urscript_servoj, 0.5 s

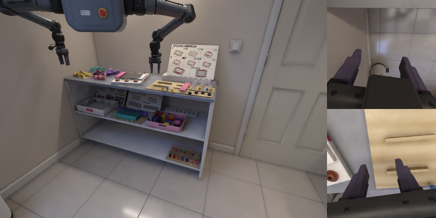R joints 81 74 -121 131 -59 -27 -24, 254 -332 937, 0 0 -100, -28 -96 0, 52. L joints 88 89 -112 121 -69 -12 87, 301 450 991, 0 0 -100, -53 -85 0, 76. Torso joints 713. Base. Camera -1108 -375 1239, 90 -2 -44, -2 -100 1
servoj([1.4074, 1.2936, -2.1180, 2.2808, -1.0256, -0.4714, -0.4235]) # right
rq_move(114) # right
servoj([1.5382, 1.5579, -1.9589, 2.1047, -1.2022, -0.2106, 1.5168]) # left
rq_move(48) # left
set_torso([0.713])
set_base([0.000, 0.000, 0.0000])

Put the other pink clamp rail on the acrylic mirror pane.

servoj([1.3918, 1.7395, -2.1320, 2.2276, -0.9360, -0.3948, -0.8943]) # right
servoj([1.5374, 1.5561, -1.9597, 2.1033, -1.2009, -0.2120, 1.5171]) # left
set_base([0.000, 0.000, 0.0001])
